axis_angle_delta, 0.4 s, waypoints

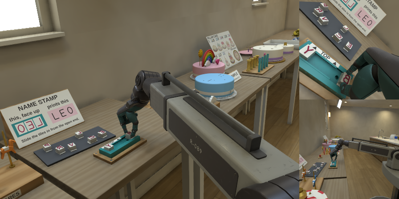R 674 -186 906, -6 -1 -100, 99 12 -6, 5, tips 16 29 122, 15 64 123, 7 33 70, -8 29 64, -17 31 56. Base. Camera -41 364 1358, 69 -64 -34, -70 -71 -6

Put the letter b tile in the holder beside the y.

position: -0.6 2.7 -0.2; rotation: 0.24 -0.97 -0.01 3.2; gripper: 0.0; thumb: 0.2 2.2 -0.8; index: 0.3 -2.0 -0.6; middle: 0.0 0.0 0.0; ring: 0.0 0.0 -0.1; little: 0.0 0.0 0.1
base: 0.0 0.0 0.0
